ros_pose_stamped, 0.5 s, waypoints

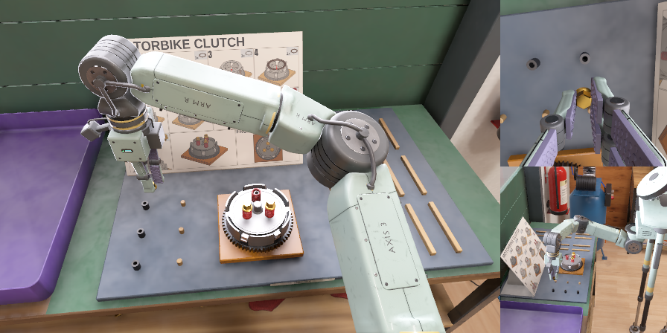R 673 335 105, 1 0 -100, 99 -12 0, 13. Camera 225 178 590, 69 -7 -72, -10 -100 0
pose: {position: {x: 0.6725, y: 0.3346, z: 0.1046}, orientation: {x: 0.748, y: 0.663, z: 0.003, w: 0.001}}
gripper: {position: 0.0133}

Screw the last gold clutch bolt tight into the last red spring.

pose: {position: {x: 0.6517, y: 0.2230, z: 0.1324}, orientation: {x: 0.391, y: 0.920, z: 0.001, w: 0.001}}
gripper: {position: 0.0091}
